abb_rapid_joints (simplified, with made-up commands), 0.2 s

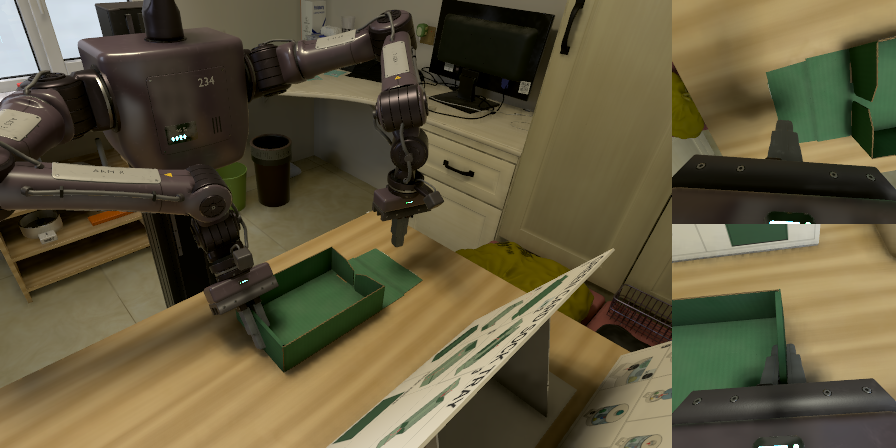R joints 93 34 -109 115 -66 -44 167, 519 -100 822, 64 -1 -77, -1 -100 0, 6. L joints 116 42 -121 96 -75 17 123, 509 242 873, 0 1 -100, -31 -95 -1, 0. Torso joints 629. Base. Camera 962 -339 1395, -62 55 -56, 65 76 3
T_ROB_R: MoveAbsJ [93.4,33.9,-108.6,115.4,-65.9,-43.5,167.4], v10, fine, tool0;
T_ROB_R: g_MoveTo 6.4;
T_ROB_L: MoveAbsJ [115.6,42.1,-121.4,96.0,-74.8,16.8,123.0], v10, fine, tool0;
T_ROB_L: g_MoveTo 0.0;
Set_torso [629.1];
Set_base [0.0,0.0,0.0];

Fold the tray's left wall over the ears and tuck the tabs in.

T_ROB_R: MoveAbsJ [92.5,33.7,-109.6,114.6,-63.8,-45.0,166.4], v30, fine, tool0;
T_ROB_L: MoveAbsJ [111.7,44.7,-121.2,94.0,-74.3,13.6,134.0], v200, fine, tool0;
Set_base [-0.2,-0.1,0.0];
